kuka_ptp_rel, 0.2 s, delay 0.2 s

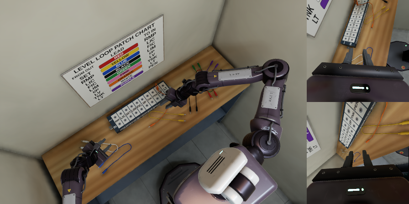R joints 97 58 -115 113 -32 5 12, 498 -103 193, 26 57 -78, -67 -47 -57, 29. L joints 107 82 -121 110 -39 20 -140, 494 262 219, 33 -60 -73, -94 -21 -25, 30. Torso joints 858. Base. Camera 140 148 1319, 34 -17 -93, -57 -82 -5

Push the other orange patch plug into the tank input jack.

R: PTP_REL {A1 -6.76, A2 -6.80, A3 2.07, A4 -8.19, A5 1.38, A6 4.03, A7 11.76}
L: PTP_REL {A1 -1.31, A2 4.14, A3 0.17, A4 -4.71, A5 3.68, A6 7.55, A7 4.94}
